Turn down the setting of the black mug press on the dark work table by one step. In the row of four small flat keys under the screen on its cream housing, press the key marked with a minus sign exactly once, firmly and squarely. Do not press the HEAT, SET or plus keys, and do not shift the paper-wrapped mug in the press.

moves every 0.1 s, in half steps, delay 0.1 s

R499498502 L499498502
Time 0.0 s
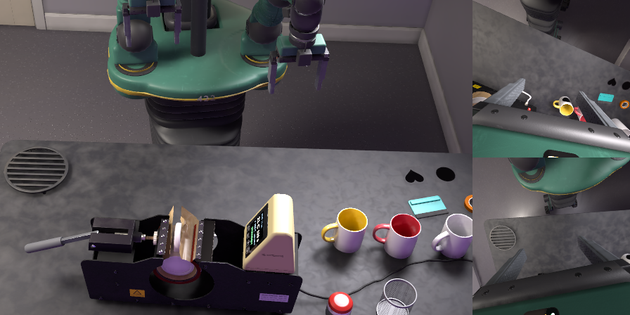C546 R468803633500600500599500517110e450771700 L559813607500600500599500517110e552785674

B503499506
B512497520
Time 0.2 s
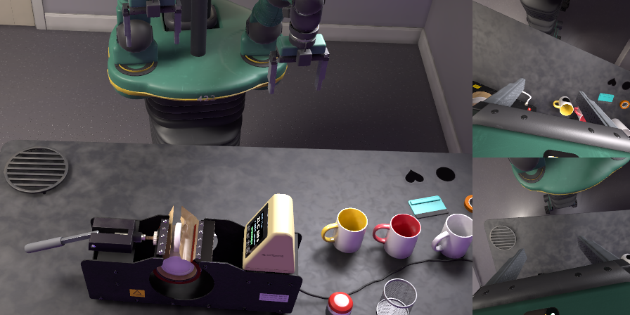C546 R469803633500600500599500517110e451771700 L559813607500600500598500517110e552785674

R500498500 B522494537
B530492550
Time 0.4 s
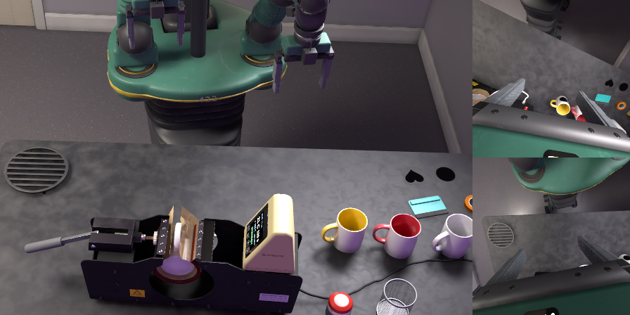C546 R472802630500600499598500521110e451771697 L564813607500600500598500521110e553785673

B533491556
L498498499 B533492555
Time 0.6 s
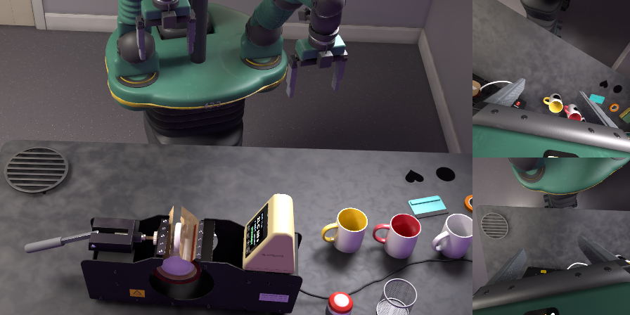C546 R480803620500600500596500529110e453771687 L573814605500600500596500529110e556785671

B528493548
B520495534
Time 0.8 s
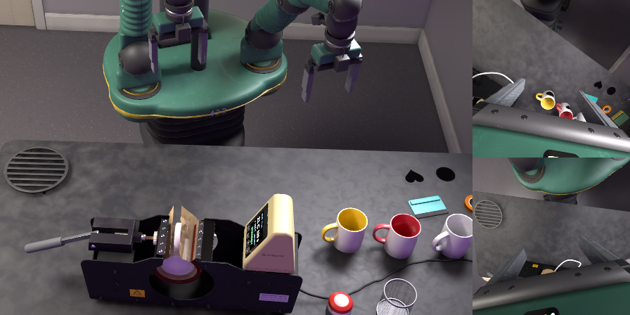C546 R487803610500600500593500537110e456771675 L582814603500600500593500537110e560785668

B509498515
hold
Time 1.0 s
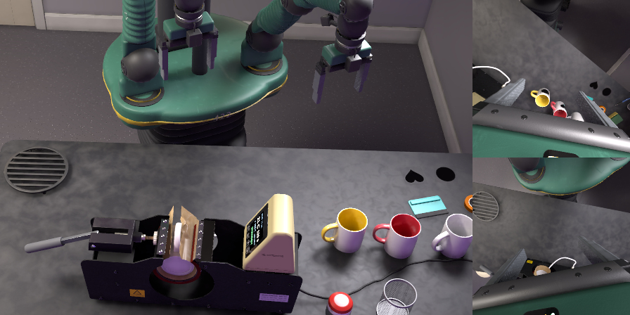C546 R492803606500600500591500541110e458771668 L587814604500600500591500541110e563785668

hold
hold
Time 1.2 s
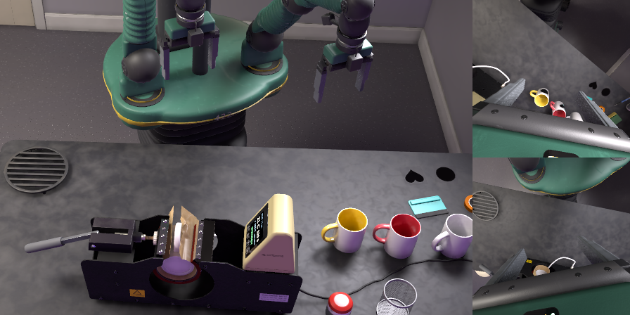C546 R492802608500600500591500541110e458771668 L587813605500600500591500541110e563785668

hold
hold
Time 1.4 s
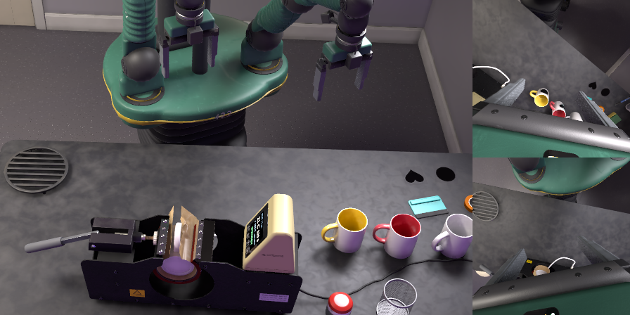C546 R492802608500600500591500541110e458771668 L587813605500600500591500541110e563785668

hold
hold
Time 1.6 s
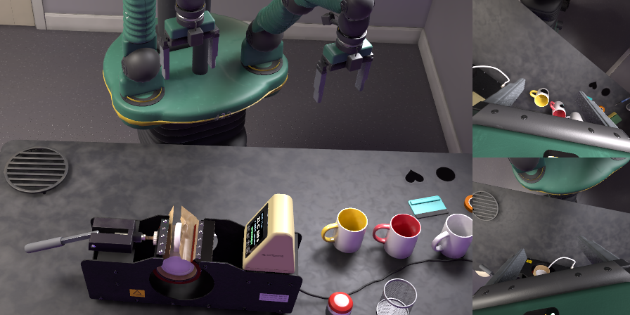C546 R492803607500600500591500541110e458771668 L587814604500600500591500541110e563785667

R501500496503504497500
R504504483505512494500
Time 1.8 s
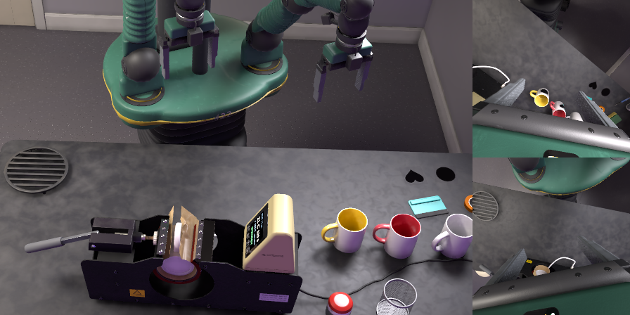C546 R492802608500600500591500541110e458771668 L587813605500600500591500541110e563785667

R509514458513524487500
R514522439518534481500
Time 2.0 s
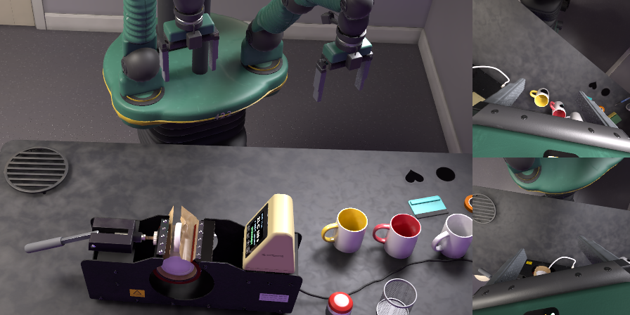C546 R493803605503600503594496535110e459771666 L587813605500600500591500541110e563785668

R516534422525544476500
R515540413529552475500
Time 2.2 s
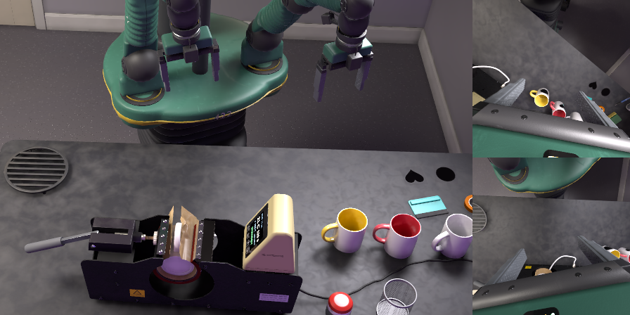C546 R495806597511599510597487521110e461771659 L587813605500600500591500541110e563785668

R513546409529554475500
R513548409530554476500
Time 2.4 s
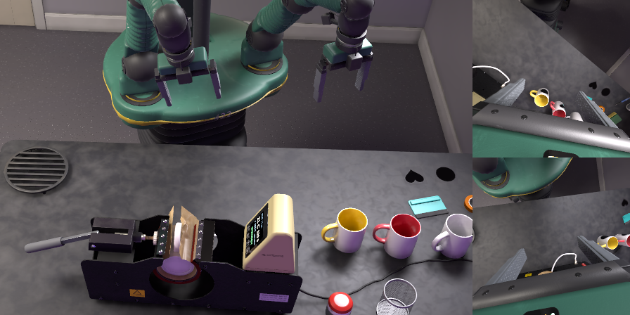C546 R497811588523596518597477500110e463773649 L587813605500600500591500541110e563785668

R514550411533556476500
R516552412533556476500
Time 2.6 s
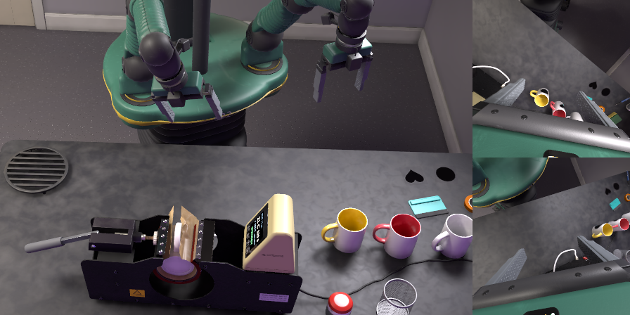C546 R498817578535591523593470477110e463777638 L587813605500600500591500541110e563785668

R518552413535554477500
R516552415536556478500
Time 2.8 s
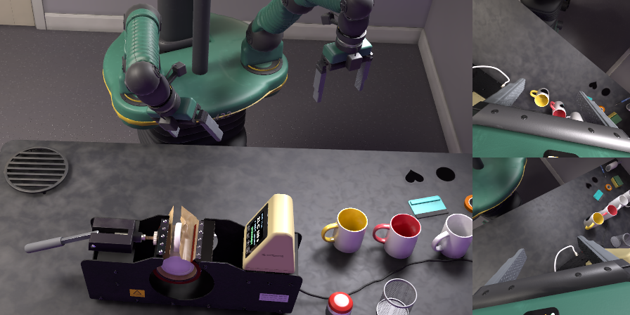C546 R500823568547584527583467455110e463782629 L587813604500600500591500541110e563785668

R519552417538556477500
R524550421539556475500
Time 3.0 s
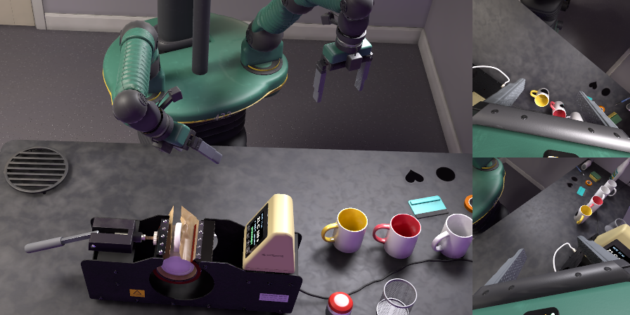C546 R502828559559576527570470435110e461788620 L587813604500600500591500541110e563785668

R527548424540554476500
R529544428542552478500
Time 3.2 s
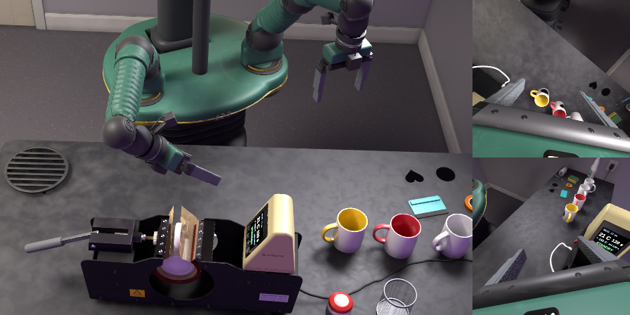C546 R504834550570567525553475419110e459794613 L587813604500600500591500541110e563785668

R531540437539550478500
R532534446535546480500
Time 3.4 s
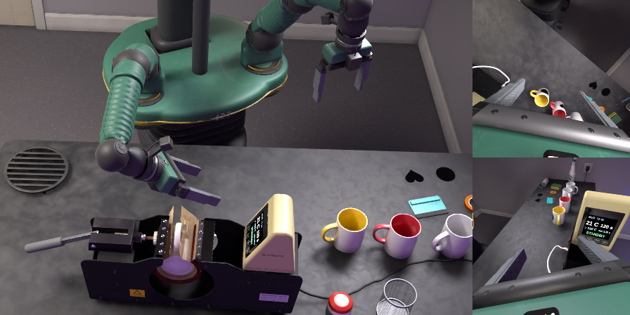C546 R507839543579557522536486408110e457801607 L587813604500600500591500541110e563785668

R528524461530536483500
R523516472524528486500
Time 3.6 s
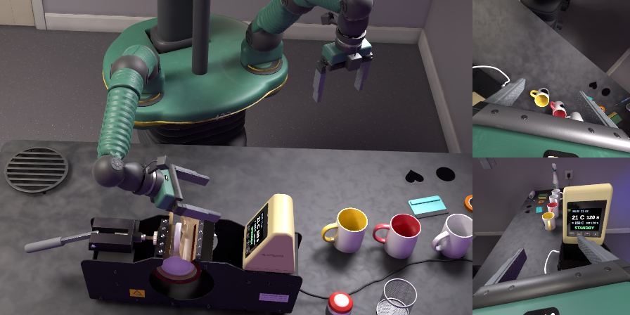C546 R510843537585549516520496402110e456803605 L586813604500600500591500541110e563785668

R517508483515520492500
R509504492507510495500
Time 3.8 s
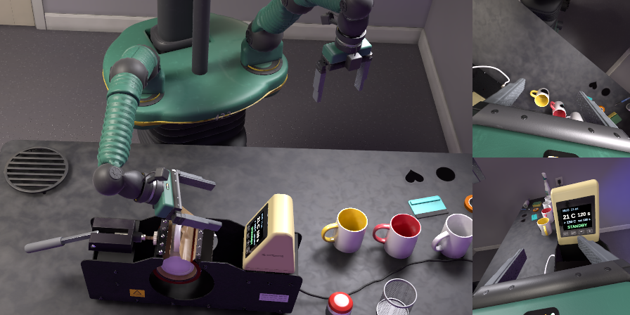C546 R512845534589544512511504401110e456805604 L586813604500600500591500541110e563785668

R506498499503504497500
hold
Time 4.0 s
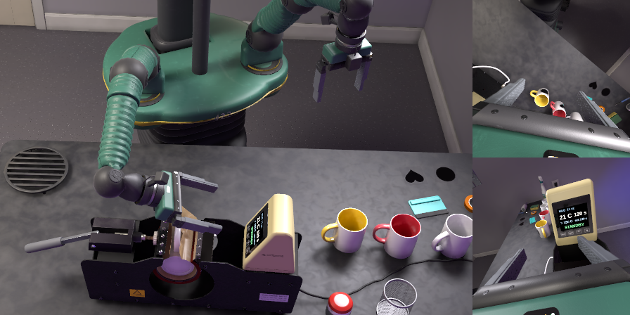C546 R513845533590543510509506401110e456805604 L587813604500600500591500541110e563785668

hold
hold
hold
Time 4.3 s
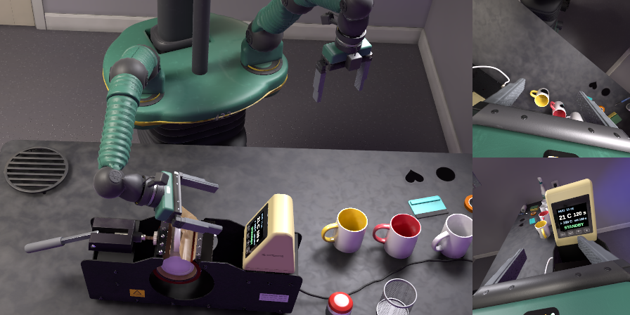C546 R513845533590543510508506401110e456805604 L587813604500600500591500541110e563785668

R501496506
R502494507
hold
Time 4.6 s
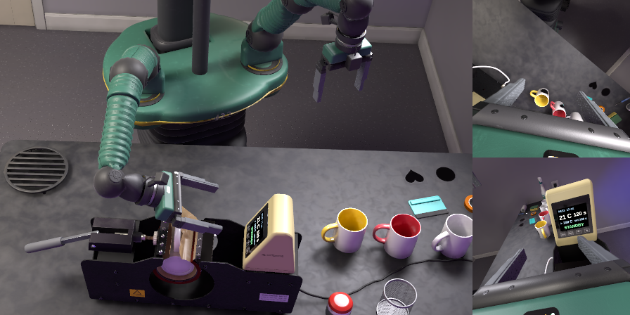C546 R513845533590543510508506401110e456805604 L587813604500600500591500541110e563785668

hold
hold
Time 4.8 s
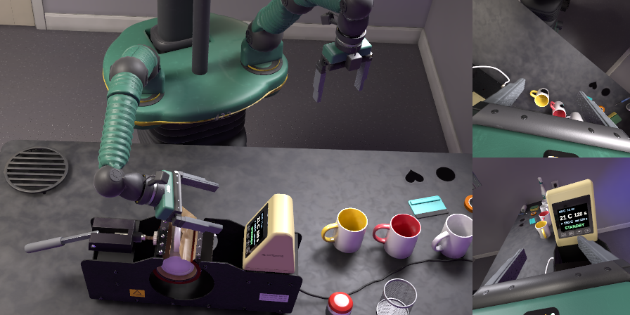C546 R513845534590543510508506401110e456804605 L587813604500600500591500541110e563785668

R507500501
R516502500
R525508498500502500500
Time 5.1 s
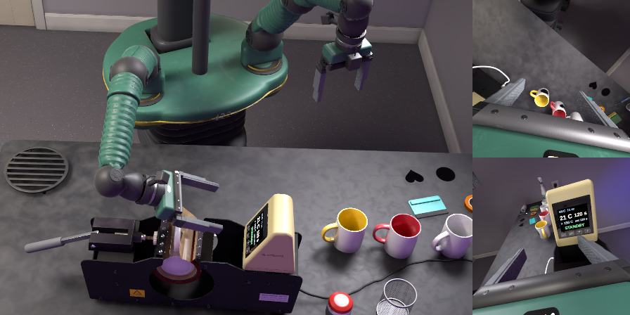C546 R514845534590543510508506401110e456805605 L586813604500600500591500541110e563785668

R535512495
R541514495
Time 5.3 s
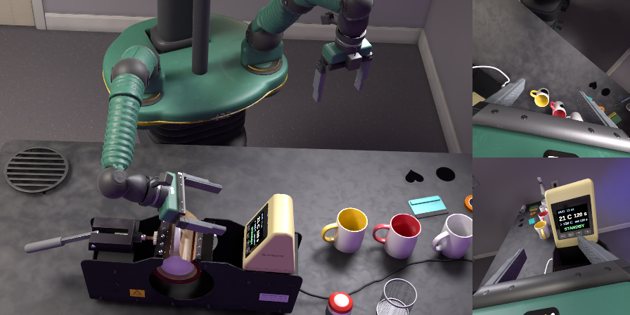C546 R516846533590543510508506400110e457805604 L586813604500600500591500541110e563785668

R541514498
R535512498499502502500
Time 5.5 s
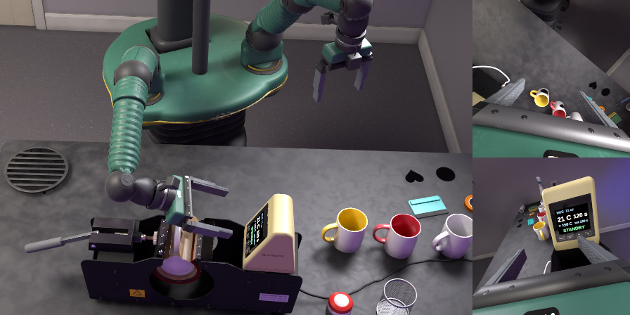C546 R520848532590543510508506400110e459807603 L587813604500600500591500541110e563785668

R528510500
R520506501
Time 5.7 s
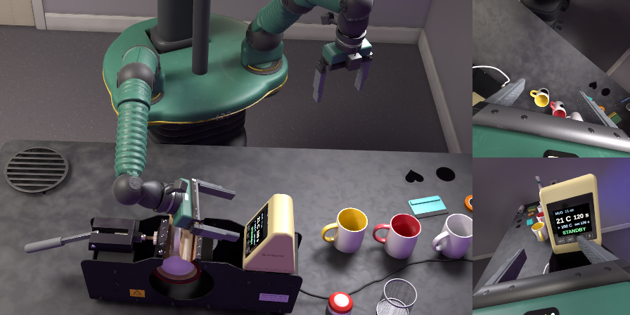C546 R524850532590543509508506400110e461807603 L587813604500600500591500541110e563785668

R514504502
R512502502
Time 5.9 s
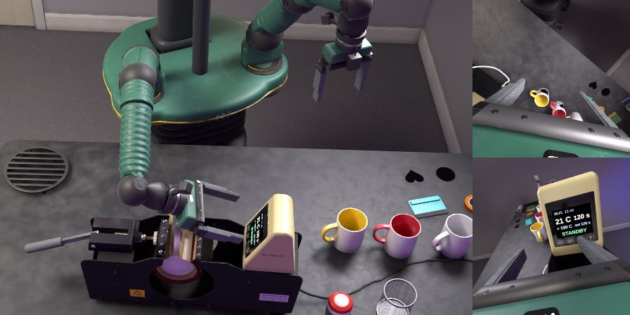C546 R527851531590543509507506400110e462808603 L587813605500600500591500541110e563785668

R512502502
R513502503
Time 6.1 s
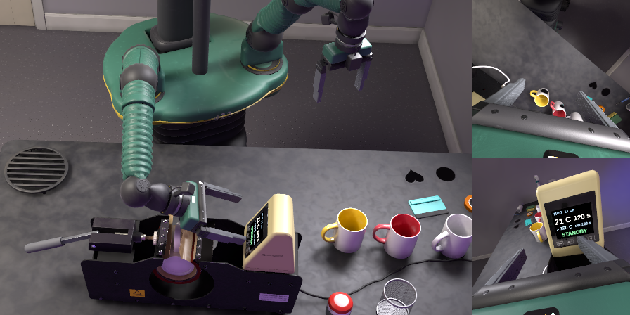C546 R528852531590543509507506400110e462808603 L587813604500600500591500541110e563785668

R513502503
R513502503
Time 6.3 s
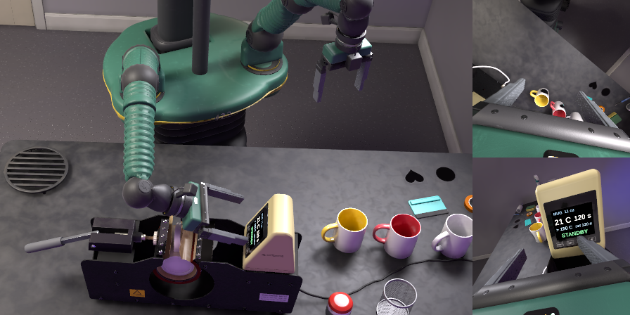C546 R529852531590543509507506400110e463808602 L587813604500600500591500541110e563785668

R512502502
hold
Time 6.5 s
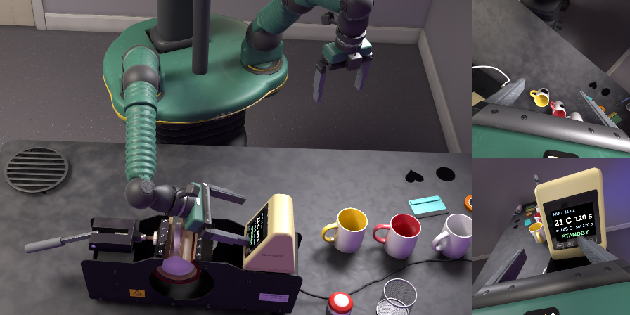C546 R530853531590543509507506400110e463808602 L587813605500600500591500541110e563785668

hold
R509500502
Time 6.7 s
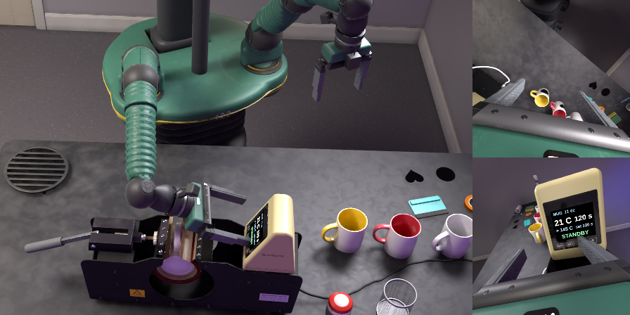C546 R530853531590543508506505400110e463808602 L586813605500600500591500541110e563785668

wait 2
R502498504
R496494505
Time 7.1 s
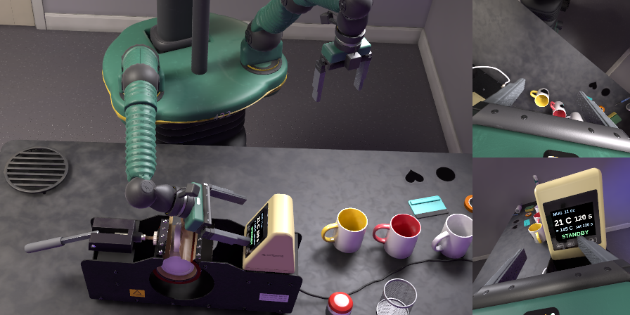C546 R530853531590543508506505400109e463808603 L586813605500600500591500541110e563785668

R483488504
R472482505
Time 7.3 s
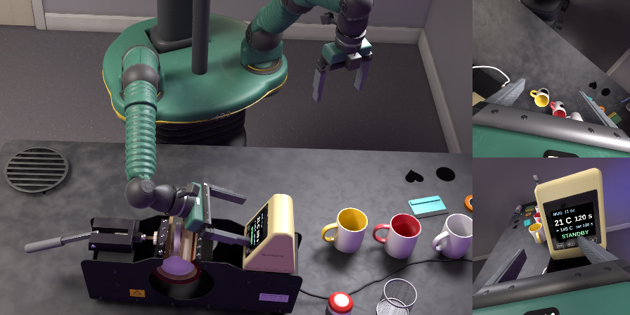C546 R530853531590543508507505400110e463808603 L587813604500600500591500541110e563785668

R461472506
R451464506
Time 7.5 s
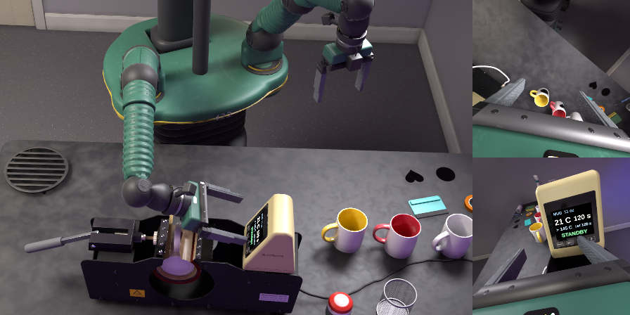C546 R527851531590543509507506400110e462807603 L587814604500600500591500541110e563785668

R442454507
R440448507
